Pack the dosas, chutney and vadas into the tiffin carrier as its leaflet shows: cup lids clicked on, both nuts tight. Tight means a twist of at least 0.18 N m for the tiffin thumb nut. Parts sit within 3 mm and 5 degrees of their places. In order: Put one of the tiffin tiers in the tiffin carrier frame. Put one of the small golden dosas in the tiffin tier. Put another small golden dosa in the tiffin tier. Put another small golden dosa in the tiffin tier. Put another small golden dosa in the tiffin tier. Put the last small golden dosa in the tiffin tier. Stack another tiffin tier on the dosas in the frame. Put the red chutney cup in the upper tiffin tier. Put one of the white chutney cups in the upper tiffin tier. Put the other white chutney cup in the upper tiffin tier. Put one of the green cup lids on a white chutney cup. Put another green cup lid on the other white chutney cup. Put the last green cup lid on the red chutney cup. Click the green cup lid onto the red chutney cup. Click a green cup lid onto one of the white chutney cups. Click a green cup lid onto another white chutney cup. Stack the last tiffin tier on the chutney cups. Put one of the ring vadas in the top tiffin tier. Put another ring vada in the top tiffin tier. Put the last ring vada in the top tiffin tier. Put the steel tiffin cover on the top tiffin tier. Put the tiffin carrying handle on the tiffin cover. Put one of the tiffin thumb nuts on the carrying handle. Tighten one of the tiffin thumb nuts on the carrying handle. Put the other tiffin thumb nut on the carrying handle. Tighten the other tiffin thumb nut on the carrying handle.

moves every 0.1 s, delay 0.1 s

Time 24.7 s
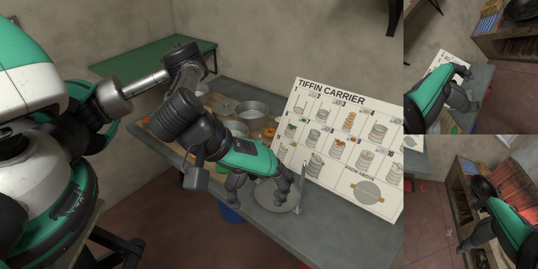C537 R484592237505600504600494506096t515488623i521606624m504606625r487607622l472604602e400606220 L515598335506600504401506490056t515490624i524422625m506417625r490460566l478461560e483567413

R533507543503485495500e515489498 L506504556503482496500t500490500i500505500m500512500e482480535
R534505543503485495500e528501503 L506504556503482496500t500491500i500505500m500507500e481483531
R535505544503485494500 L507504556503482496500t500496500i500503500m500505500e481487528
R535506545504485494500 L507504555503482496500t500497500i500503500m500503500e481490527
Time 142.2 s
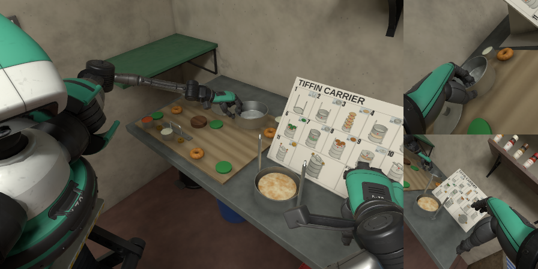C537 R556605331514592536534461586096t515488623i521606624m504606625r487607622l472604602e468599275 L518660495533594510410535472006t515463625i524443626m507441625r490460566l479461559e402594472

Lt500496499i500501499m500505500
Lt501490496i499505498m499503498
L499499500t503475488i497512494m499510494r500500498l500499498
L500490500t505463480i495519491m498516490r500500497l501500497
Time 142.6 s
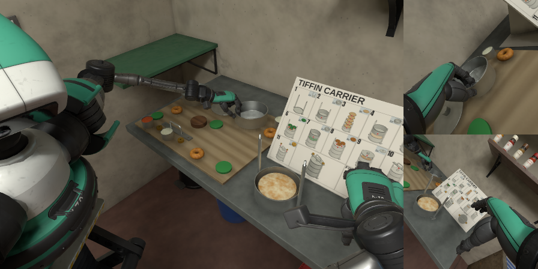C537 R556605331514592536534461586096t515488623i521606624m504606625r487607622l472604602e468599275 L518660495533594510410535472000t515460625i524445626m507444626r490460566l479461559e402594472

L500479500t505462478i495521490m498518489r500500497l501500497e495493499
L500464498m500519489r500500497l501500497e492490499
L498454493i492519491r500500497e489493498
L497452478500497500500t505464479i494521490r500500497l500500498
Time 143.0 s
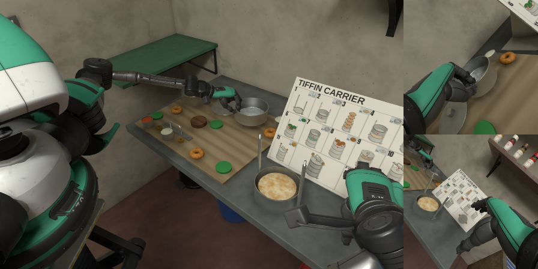C537 R556606331514592536534461586096t515488623i521606624m504606625r487607622l472604602e468599275 L518653495533594510410534472000t516457624i525446626m507443625r490460562l479461556e400592472

L494460464500495500500r500500497l500500498
L494466453500493500500
L492471449500493500500t504465479i495522489r500499497l500499498
L492473447500492499500e501507499
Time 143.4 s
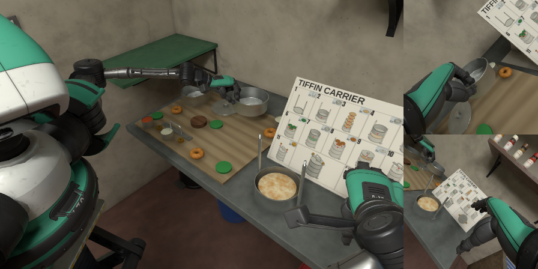C537 R556605331514592536534461586096t515488623i521606624m504606625r487607622l472604602e468599275 L516636482532594512412534467000t516456624i524445626m507444625r490460559l479461553e394592470

L493473447500492499500e508506501
L495474447500491500500
L496475446500489500500r499499499l500499499
L501474446500486500500
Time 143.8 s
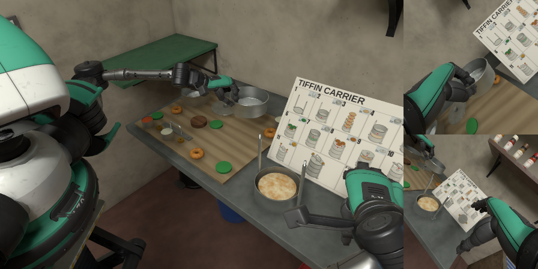C537 R556606331514592536534461586096t515488623i521606624m504606625r487607622l472604602e468600275 L513625461530594516417534457000t516456624i524445626m507444625r490459557l479460552e396594471

L504474447500484500500
L507474448500487500500t503466480r500498499
L507474447500493500500
L507478445501500500500
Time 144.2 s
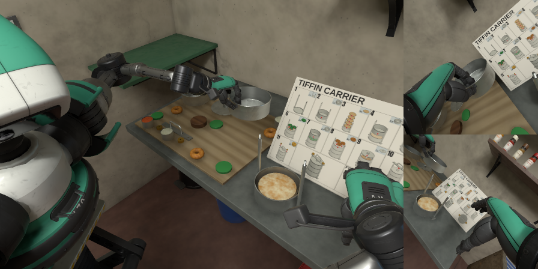C537 R556605331514592536534461586096t515488623i521606624m504606625r487607622l472604602e468600275 L514615440527594521427534441000t516456624i523445626m507444625r490458556l478459551e419589473

L507485443501504500500e556484485
L507492442500504500500e556482480
L506496442e557482471
L505500442e556484466
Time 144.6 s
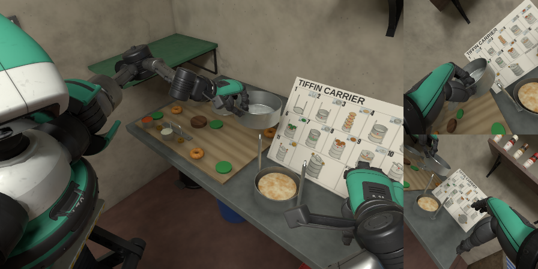C537 R556605331514592536533461586096t515488623i521606624m504606625r487607622l472604602e468599275 L517609418527594521425534443000t516456624i523445626m507444625r490457556l478459551e443583467

L506499442
L506499444e547482457
L504500449e538476458
Re499499501 L503499462e524477466
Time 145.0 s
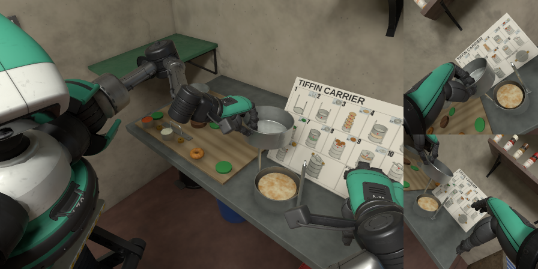C537 R556606331514592536534461586096t515488623i521606624m504606625r487607622l472604602e468600275 L519609394527594520425534443000t516456624i523445626m507444625r490457556l478459551e465577452

L502497475e513483478
L500500488e507494487
Le502498496
hold
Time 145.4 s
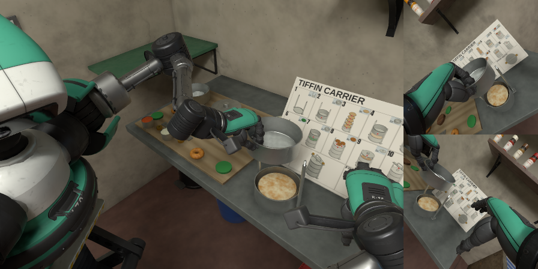C537 R556605331514592536533461586096t515488623i521606624m504606625r487607622l472604602e468599276 L520609382527594521425534443000t516456624i523445626m507444625r490457556l478459551e472570441

Lt502466481m498519488
L499500500501500498500
L499505498501500495500
L499513497502500492500e503498495
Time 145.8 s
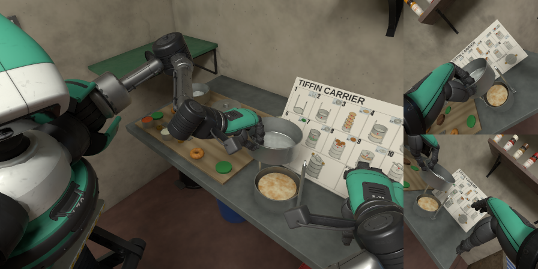C537 R556605331514592536534461586096t515488623i521606624m504606625r487607622l472604602e468600275 L521609382528594521425535443000t516456624i523445626m506444625r490457556l478459551e472570441

L499524498e503495493
L499533500501500497500e502491493
L500541501e504496493
L501545502e508509492
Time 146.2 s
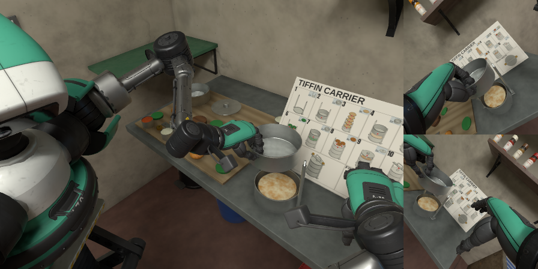C537 R556605331514592536533461586096t515488623i521606624m504606625r487607622l472604602e468599275 L521618381535591522428541444000t516456624i523445626m506444625r490457556l478459551e473568439

L501544501e509516492
L502543502e508516494
L507538506
L513528510
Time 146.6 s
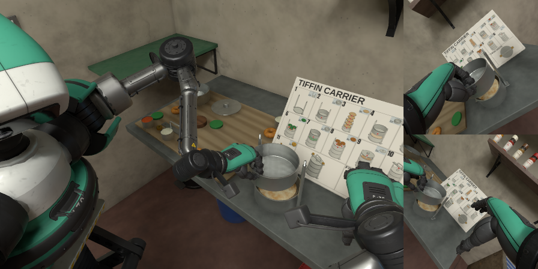C537 R556606331514592536534461586096t515488623i521606624m504606625r487607622l472604602e468599275 L522637382534591523428541444000t516456624i523445626m506444625r490457556l478459551e476573436

L513520511t501466481
L510511509
L505504504e499507504
L501501501e500505502
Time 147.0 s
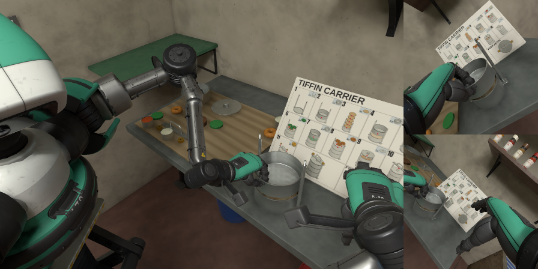C537 R556606331514592536534461586096t515488623i521606624m504606625r487607622l472604602e468599276 L526646386534591522428541444000t516456624i523445626m506444625r490457556l478459551e476577437

hold
L500498500
hold
hold
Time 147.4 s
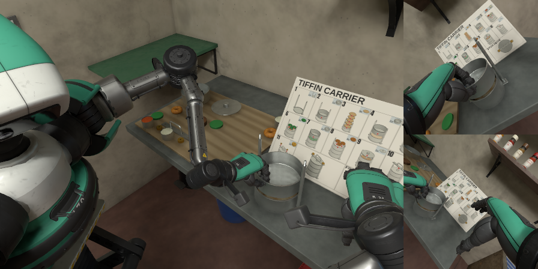C537 R556606331514592536534461586096t515488623i521606624m504606625r487607622l472604602e468600275 L527646386534591522428541444000t516456624i523446626m506444625r490457556l478459551e476579438

L500502500499500499500
L500505501
L500507501499500499500
L500506500
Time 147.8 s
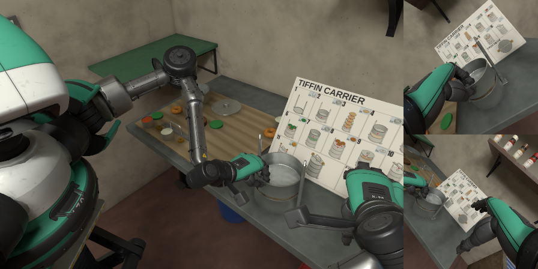C537 R556605331514592536534461586096t515488623i521606624m504606625r487607622l472604602e468600275 L527647386535591521428541444000t516456624i523446626m506444625r490457556l478459551e476579438

L499504500t500467481
Lt500474487i497517492m499515491
Lt500491497i499506498m500505498
Lt500501500i499499500m501500500
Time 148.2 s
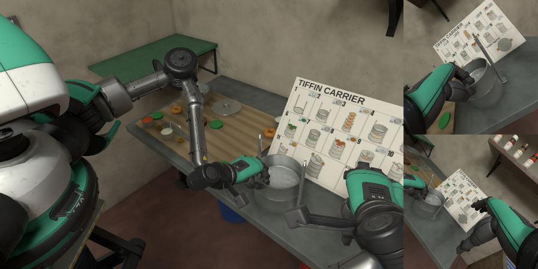C537 R556606331514592536534461586096t515488623i521606624m504606625r487607622l472604602e468600275 L527649387535591521428541443000t516457624i525446626m505444625r490457556l478459551e476580438

L500500499i498498500m502499500
Lt499501499i499498499m500498499
Lt499501499i499498499m500498499
Lt500507500i500495500m500495500r500501501l500501501
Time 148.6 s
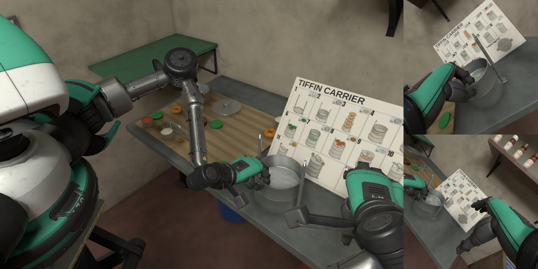C537 R556605331514592536534461586096t515488623i521606624m504606625r487607622l472604602e468600275 L527649386536591521429541443002t516459624i524443626m506442625r490457556l478459551e477580438

Lt499513500i500491500m500491500r500501502l501502503
Lt500510500i500494500m501494500r500502506l501502505
Lt500505500m501498500r500501504
Lm500502500r500501507
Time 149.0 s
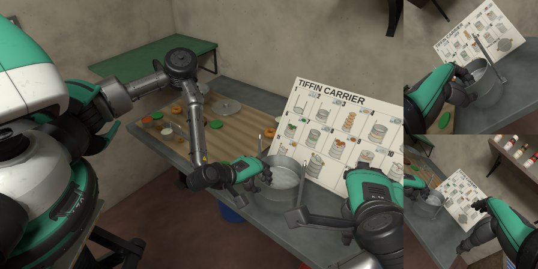C537 R556605331514592536534461586096t515488623i521606624m504606625r487607622l472604602e468600275 L527649386536591521429541443020t515470624i524435625m506434625r490458559l479461554e477580438

Lm500502500r500501505l500500502
L500499500r500501503
Lr500500502l500500502
Lr500500501
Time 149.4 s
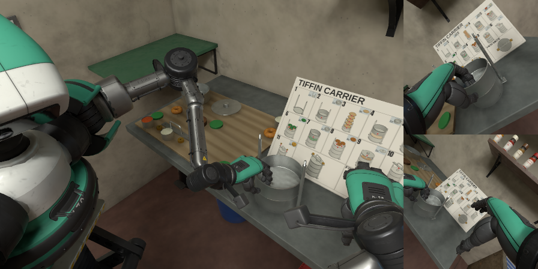C537 R556605331514592536534461586096t515488623i521606624m504606625r487607622l472604602e468600275 L527649386536591521429541443021t515471624i523435625m506436625r490460565l479461557e477580438

L500498500l500500502
L500492500
L500485500
L499476500
L499469500e494486506
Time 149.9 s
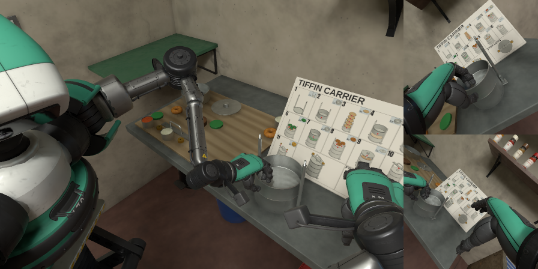C537 R556606331514592536534461586096t515488623i521606624m504606625r487607622l472604602e468600275 L527646386536591521429541443021t515471624i523435625m506436625r490460566l478461559e476579438

L500461500e492482508
L500456500e491481508
L500455500e490482506
L500458500e492483504
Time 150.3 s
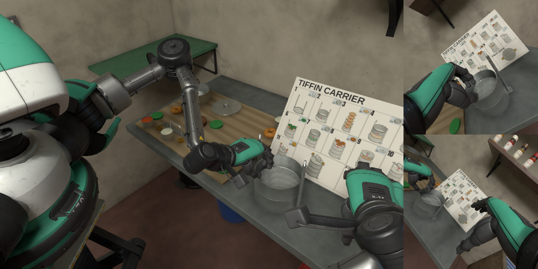C537 R556605331514592536534461586096t515488623i521606624m504606625r487607622l472604602e468599275 L527631386536591521428541443021t515471624i523435625m506436625r490460566l478461559e473573441

L500470500
L501478500
L499491500
L500496500
